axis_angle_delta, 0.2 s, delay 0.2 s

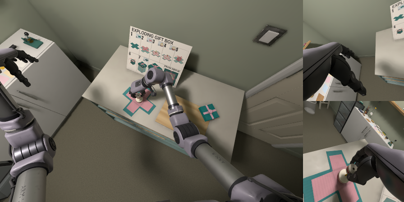R 551 17 97, 0 0 -100, 14 99 0, 28, tips 15 26 124, 22 68 125, 5 69 125, -12 41 58, -28 39 53. L 593 425 398, 0 0 -100, -100 0 0, 96, tips 15 12 123, 26 -105 124, 5 -106 125, -16 -106 122, -40 -102 103. Base. Head -10 68. Camera 217 -10 804, 37 -7 -93, -17 -98 0

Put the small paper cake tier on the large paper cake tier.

right position: 0.6 0.2 -0.7; rotation: 0.99 -0.14 -0.09 0.4; gripper: 1.3; thumb: 0.0 0.6 -0.1; index: 0.0 -0.2 -0.1; middle: 0.0 -0.3 -0.1; ring: 0.0 0.0 0.0; little: 0.0 0.0 0.0
left position: -0.1 0.0 -0.1; rotation: -0.75 0.65 -0.13 0.2
base: 0.0 0.0 0.0
